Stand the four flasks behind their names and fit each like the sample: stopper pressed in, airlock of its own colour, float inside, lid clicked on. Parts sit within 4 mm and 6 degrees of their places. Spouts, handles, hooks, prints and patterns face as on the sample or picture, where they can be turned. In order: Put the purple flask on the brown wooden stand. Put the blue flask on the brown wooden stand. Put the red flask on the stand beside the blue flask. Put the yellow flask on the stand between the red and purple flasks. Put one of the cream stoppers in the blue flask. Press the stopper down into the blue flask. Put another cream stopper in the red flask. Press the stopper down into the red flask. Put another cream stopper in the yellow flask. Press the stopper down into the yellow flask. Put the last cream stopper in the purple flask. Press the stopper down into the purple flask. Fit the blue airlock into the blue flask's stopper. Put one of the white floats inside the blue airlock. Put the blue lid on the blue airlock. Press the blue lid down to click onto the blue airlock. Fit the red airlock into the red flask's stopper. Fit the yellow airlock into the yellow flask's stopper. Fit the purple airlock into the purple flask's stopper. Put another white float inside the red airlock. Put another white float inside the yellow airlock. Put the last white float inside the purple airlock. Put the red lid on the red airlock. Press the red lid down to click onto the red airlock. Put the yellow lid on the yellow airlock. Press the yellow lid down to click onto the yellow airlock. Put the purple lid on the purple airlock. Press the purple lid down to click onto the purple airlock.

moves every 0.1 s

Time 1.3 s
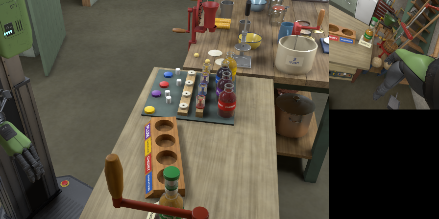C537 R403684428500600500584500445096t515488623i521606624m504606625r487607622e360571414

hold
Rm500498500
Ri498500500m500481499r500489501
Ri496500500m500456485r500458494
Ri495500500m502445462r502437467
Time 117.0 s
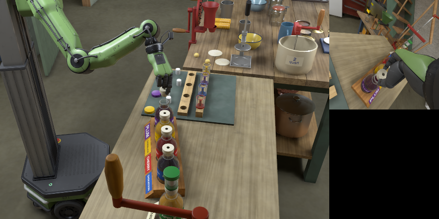C537 R500688530500600500536500407019t515523624i515568625m506544563r490543556e422668547

R498505496500502500500
hold
R500501501
hold
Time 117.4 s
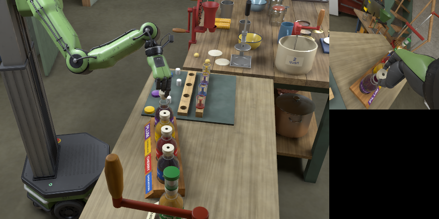C537 R500690529500600500534500406019t515523624i515568625m506544563r490543556e422668547

hold
hold
R500505501500499500500
R500510501500498500500
R500512500
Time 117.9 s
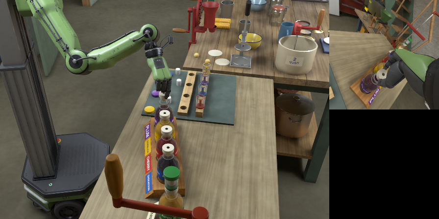C537 R500692529500600500535500406019t515523624i515568625m506544563r490543556e421669547

R500510500500499500500
R500509500500499500500
R500508500500499500500
R500505500500499500500
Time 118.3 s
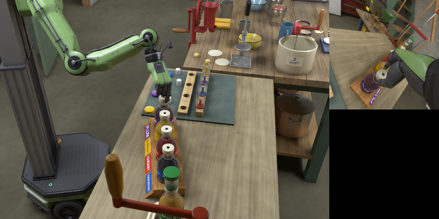C537 R500696529500600500536500407019t515523624i515568625m506544563r490543556e419670547

hold
hold
hold
R500500501t500507499i501493499
Rt500501500i500499500
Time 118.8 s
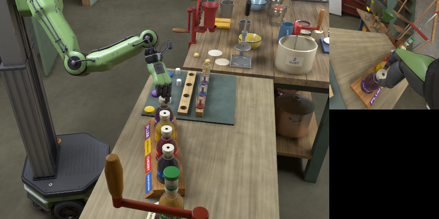C537 R500697529500600500537500407019t515523624i515569626m506544563r490543556e419670548

Rt500498500i500501500
R500499500t500497500i500502500
R500495500t500496500i500503500
R500491500500501500500t500494500i500507500m500499503r500499502
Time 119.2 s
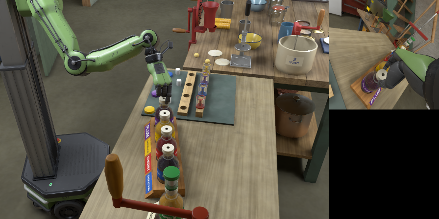C537 R500696529500600500537500407023t515520624i515571626m506544563r490543556e419670547

R500489500t500497500m500500506r500499505
R499489502500501500500t501500500i500502500m500500506r500497506
R495492509500499500500t500502500m500500506r500498506
R493495516500497500500m500500505r500499505
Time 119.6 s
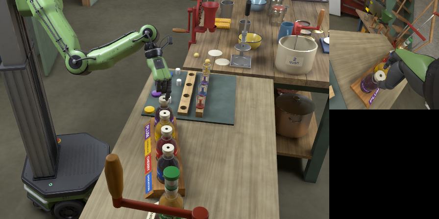C537 R499692530500600500536500407027t515518624i515576626m506544570r490540562e420669547

R492499517500496500500m500500504
R495501512500497500500
R497505506500498500500r500500501
R500508503
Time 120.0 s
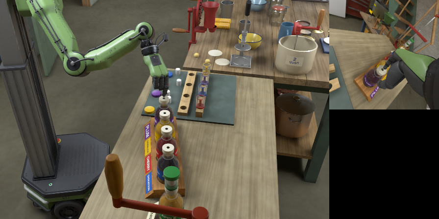C537 R497692535500600500541500409027t515518624i515576626m506544574r490540565e418672548

R501512501500498500500
R501514500500498500500
R500515500500498500500
R500518500500498501500
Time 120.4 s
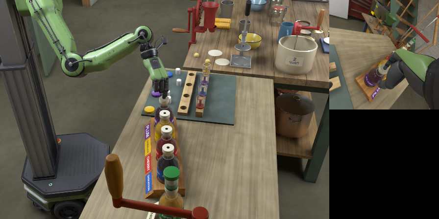C537 R497695536502600499543498410026t515518624i514574625m506544574r490540566e416673548

R501519500501498502500i501502500
hold
hold
Ri501504501
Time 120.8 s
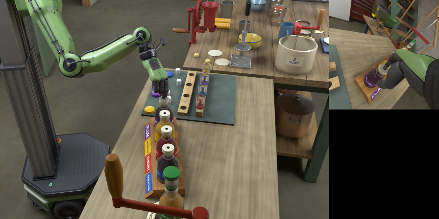C537 R496696535503600498545497411025t515518624i515573624m506544574r490540566e415673547

R502515502
R502509501503502503500i500505502
R503502501503503503500i500505502
R503494501502503503500
R502486501502503502500i500506501
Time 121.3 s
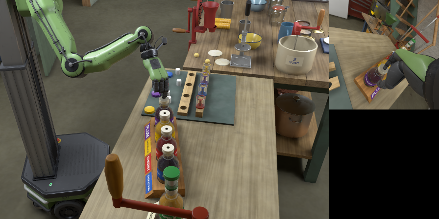C537 R497695535500600499542499409026t515518624i516574626m506544574r490540566e416673548

R502475501501504500500i500505501
R501468501500504500500i499500500
R500466501i499497499
R500468500500502500500i500497499
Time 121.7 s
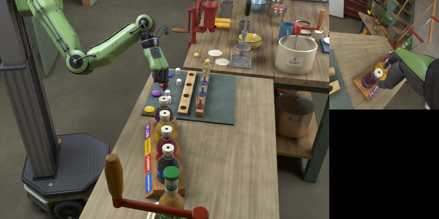C537 R497683536500600500538500408027t515518624i515577626m506544574r490540566e422668548

R500480500
R500493500
hold
hold
B500500503
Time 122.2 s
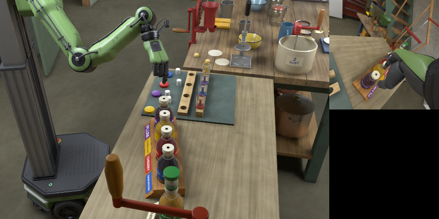C537 R497678535500600500537500407026t515518624i515576625m506544574r490540566e424666547

B500500511
B500500518
B500500515
hold
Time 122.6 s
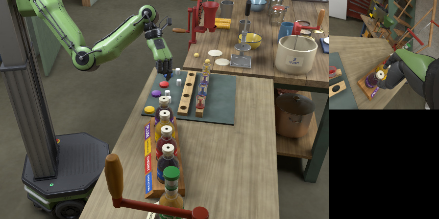C537 R501678541500600500540500409026t515518624i515576625m506544574r490540566e427667550

hold
hold
hold
hold
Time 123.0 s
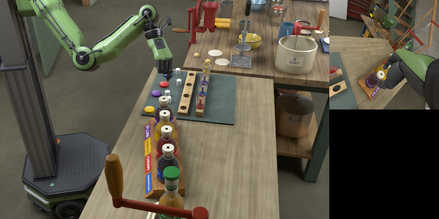C537 R500678541500600500540500409026t515518624i515576625m506544574r490540566e427667550

hold
R500503500
R500509500e500509500
R500517500e500518500
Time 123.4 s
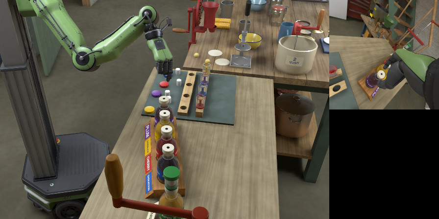C537 R500679541500600500540500409026t515518624i515576625m506544574r490540566e427668550

R500524500e499523500
R500525500e498523500
R500524500e499522500
R500521501e500522500
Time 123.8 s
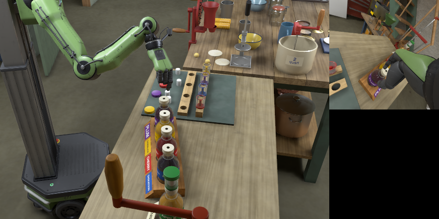C537 R500690541500600500540500409026t515518624i515576625m506544574r490540566e426678550

R500521501e500522500
R500521500e500521500
R500519500e501520500
R500513500e503518500
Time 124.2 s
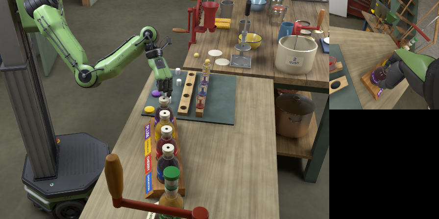C537 R500698541500600500540500409026t515518624i515576625m506544574r490540566e426687550

hold
Ri499500500
hold
hold
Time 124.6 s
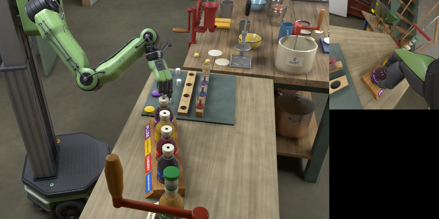C537 R501700541500600500541500409026t515518624i515575625m506544574r490540566e427689550

hold
R508497504500496499500t500496500i499505500
R516495509501492499500
R524498517501487498500i500504500
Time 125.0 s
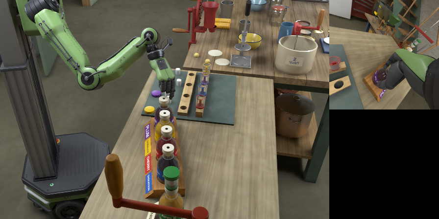C537 R504699542501600501546500411031t515516624i514579625m506544574r490540566e429689552

R529504525502483497500
R532506531502482497500i501500500
R533506535502482497500
R534506538503483496500
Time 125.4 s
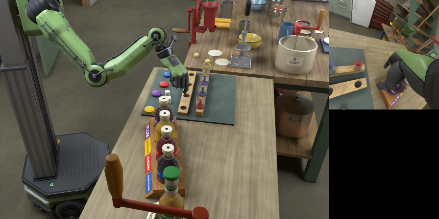C537 R515701553504600504564501423032t515515624i515580625m506544574r490540566e434690561

R534506540503484496500
R534506540503484497500
R535506541503485497500
R536506542504487497500
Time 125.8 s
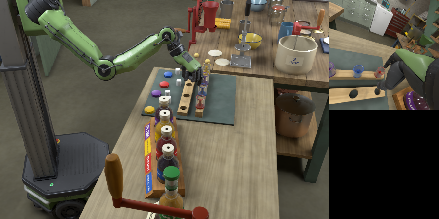C537 R531704572506599510582501443032t515514624i515580625m506544574r490540566e441688574

R534507540504489497500
R525512530503492497500
R515517518502495498500
R507515507
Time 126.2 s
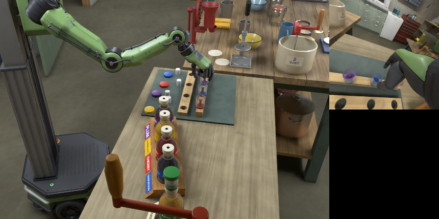C537 R542709585507599515589500454032t515514624i515580625m506544574r490540566e446685583

R503508502
R500504500
hold
hold
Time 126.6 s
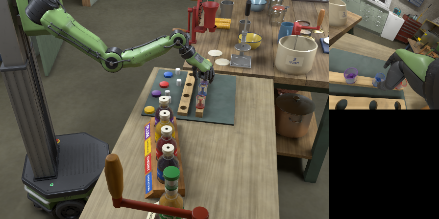C537 R543711586508598516589500454032t515514624i515580625m506544574r490540566e446685583

hold
R499510499t500502500i500498500
R499519499t501507499i501493499m500500499r500500499
R499523500500499500500t500502500i500498500m500500501r500501500
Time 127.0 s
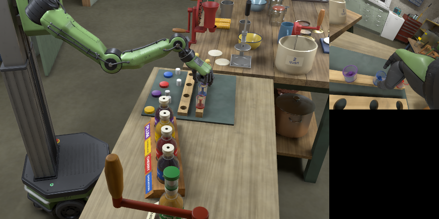C537 R542715585508598516589500454029t515517624i515577625m506544574r490540566e445687583

R500520500t500507499i500494499m500500499r500501499
R500514500t500503500i499496500m500500501r500500501
R500507500
Rt500502501i500497501
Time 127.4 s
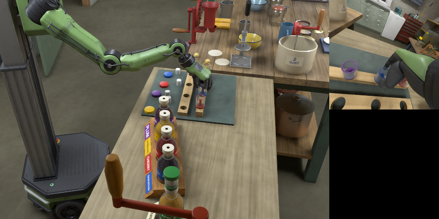C537 R542721585508598516589500455022t515521624i515572625m507544574r490540566e444688583

R499501500t500503501i500496501
Rt500499500i500499500
Rt500504499i500495499m500500499r500500499
R500501500t500510498i501490497m500500497r500500497
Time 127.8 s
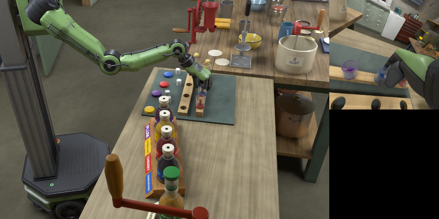C537 R542721585508598516589500455020t515522624i515570625m507544574r490540566e444688583

Rt501514497i502487497
R500497500m500500497r500500497
R500484500t501515497i502487497m500500497r500500497
R500469499500501500500m500500497
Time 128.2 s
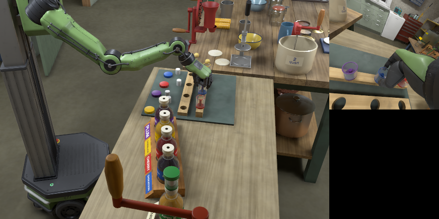C537 R542717585508598515589500455019t515523624i516570625m507544570r490540562e444688583

R498456494500503500500i501486497m500500497r500500497
R495452486500506500500m500500497
R490459471500510500500m500500497r500501497
R486470459500514500500
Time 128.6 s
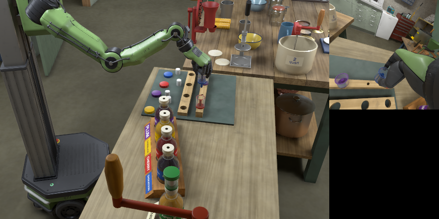C537 R539699576510598514583500445019t515523624i515570625m507544566r490541558e447683579

R484480451500517501500m500500497r500501498
R483485449500518501500
R482487449500518500500m500501498r500501499
R482487449500519500500
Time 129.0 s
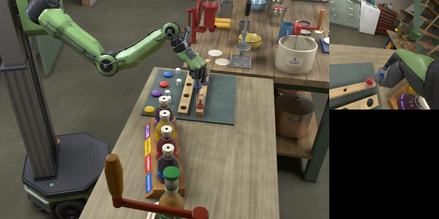C537 R533693555513598512566500425019t515523624i515570625m507544563r490542557e445681567

R482486448500519500500
R482486448500519500500r500501499
R482486448500518500500
R482486448500518500500
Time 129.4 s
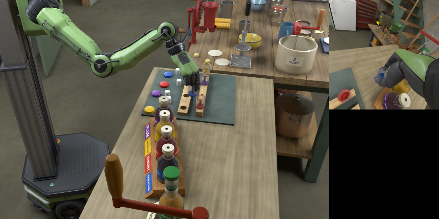C537 R526687533516598508543500410019t515523624i515570625m507545563r490543556e443676556

R482486449500517501500
R481487448500517501500
R481487448499516500500
R481487448499514500500
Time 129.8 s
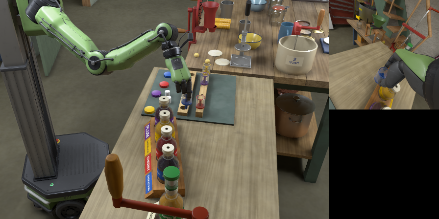C537 R519681511517599504520500402019t515523624i515570625m507545563r490543556e441669546

R482486449499512500500
R483486450500510500500
R483486449500508500500
R482486449499505500500
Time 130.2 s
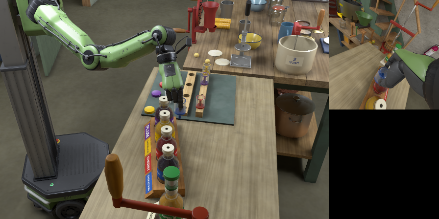C537 R512675489517599502506501400019t515523624i515570625m507545563r490543556e439659538

R482486449499502500500
R482487449500499500500
R484490450500495500500
R485496455499493500500
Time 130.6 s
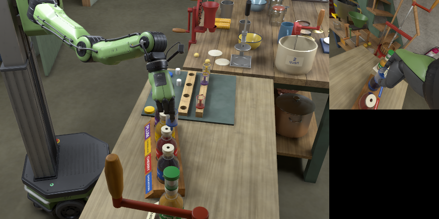C537 R505671467517599503510501400019t515523624i515570625m507545563r490543556e437647533

R489510469
R494521482499500500500
R499518493499502500500
R500508498
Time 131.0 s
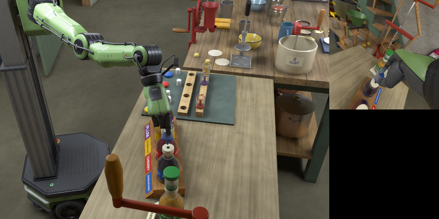C537 R503677460517599502511500401019t515523624i515570625m507545563r490543556e436644531

R501501501
R500500501
hold
hold
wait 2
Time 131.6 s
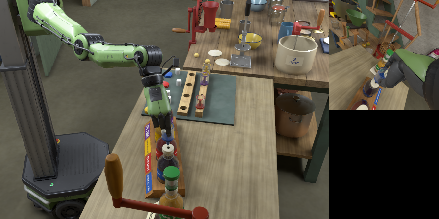C537 R503678460517599502510500401019t515523624i515570625m507545563r490543556e436645531

R501501502
R502504502500501500500
R502505502
R501505501500501500500
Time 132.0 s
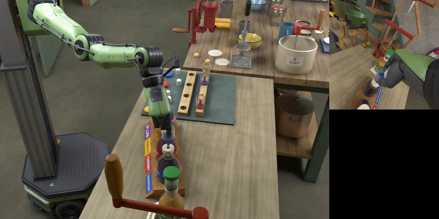C537 R503679460517599501509500400019t515523624i515570625m507545563r490543556e436645531

R500506500500501500500
R499506500500501500500
R500505500500501500500
R500504501500501500500
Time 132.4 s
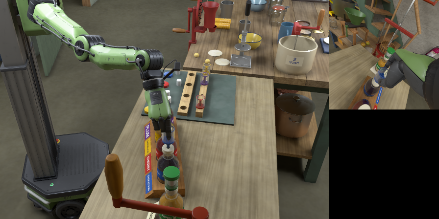C537 R503681460517599501508500400019t515523624i515570625m507545563r490543556e436646531

R500504501
hold
hold
R501503500t502525493i504475492m500500501r500500501
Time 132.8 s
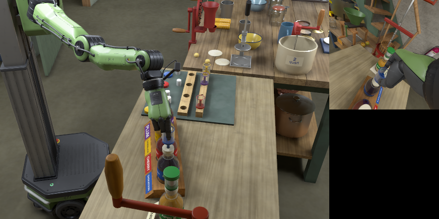C537 R503682460517599501507500400019t515523624i515570625m507545563r490543556e436647531

R501505501t504539484i507462483
R501509502501501500500t505544480i508457478
R500513502501503501500t505545479i508456477
R500517502m500500499r500500499
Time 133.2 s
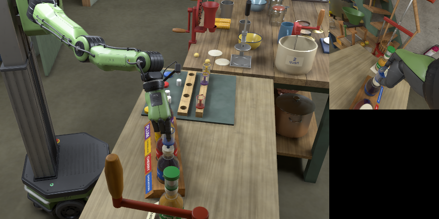C537 R503683461518598501506500400017t515526624i515570625m507545564r490543557e436647532

R500519501500502501500t505543480
R501521500t504541481i508453476
R501521500501501501500
R501517500
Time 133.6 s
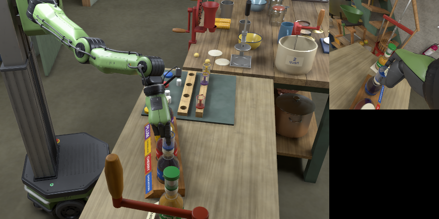C537 R503688461518598500503499400016t515528623i515572625m507545563r490543556e436649532

hold
hold
R501507498501499501500t502522493i504473492
R501503497501498501500t500499500i500499500
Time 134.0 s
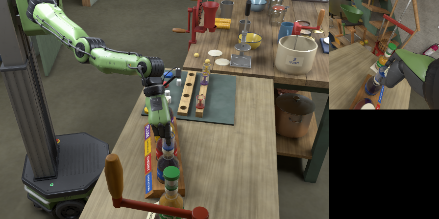C537 R503688461518598500504499400016t515527623i515572625m507545563r490543556e436649532

R501501497501498501500t500499500i500502500
R501500498t500499500i500503500
Rt500498499i500504500
R499496500500499500500t500490500i500508500m500499503r500499502
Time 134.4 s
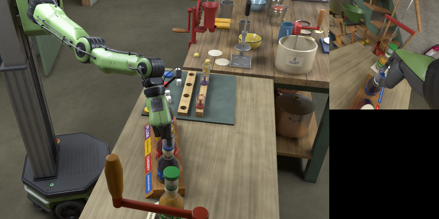C537 R503688460517599501506500400023t515522623i515576625m507545563r490543556e436648532

R500483500500498500500t500489500i499506500m500499506r500498506
R500470503500497500500t500499501i500496500m500499511r500497510
R502470514500501500500t500505501i500495501
R504479527500506500500i500495500
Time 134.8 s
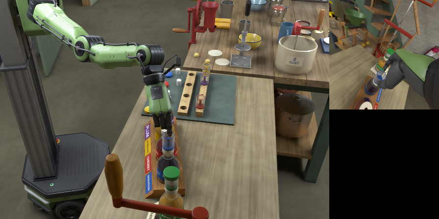C537 R504678462517599501507500400027t515518624i515576625m507543573r490540565e436647531

R507494541500509500500t500501500i500499500
R508506549500510500500t501511498i501488498m500500499r500501499
R508513554500507500500t500501500i500497500m499500500r500501500
R508515555500504500500t501511498i501490498m500500499r500500499
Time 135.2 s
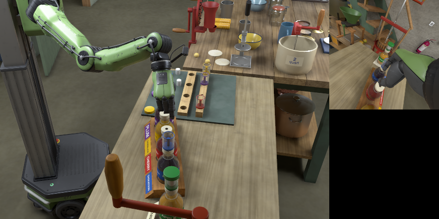C537 R507679484517598498494499400016t516525624i516569625m506543574r490541565e435659535

R508515556501500500500t499496501i499504501m500500501r500500501
R509514556501496500500
R509514556501492501500t499494501
R509514556501489501500
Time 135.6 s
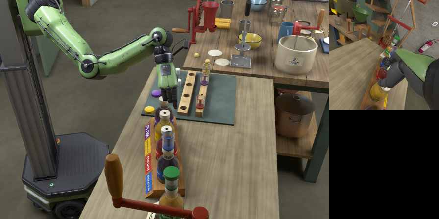C537 R510685508517599500501499400020t515522625i515572626m506543575r490540566e435670540

R509514555501486500500
R510514555500484500500
R509514554501482500500
R509514554501481500500
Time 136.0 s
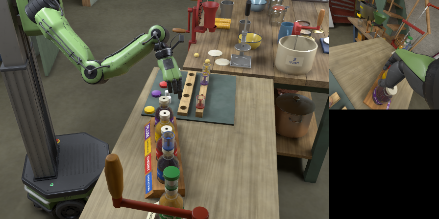C537 R513691531517599504525499403021t515522624i515572626m506543575r490541566e434680548

R507516554501481500500
R504518553501481500500
R500520552500481500500
R496523551500480500500
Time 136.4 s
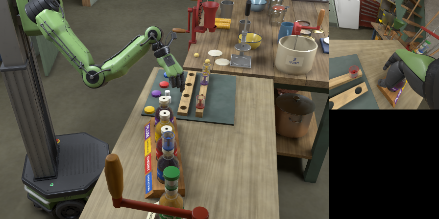C537 R514698550515599508548500412021t515522624i515572626m506543575r490541566e432690557

R491526550500481500500
R488528549501481500500
R486530548501481500500
R485530544501482500500
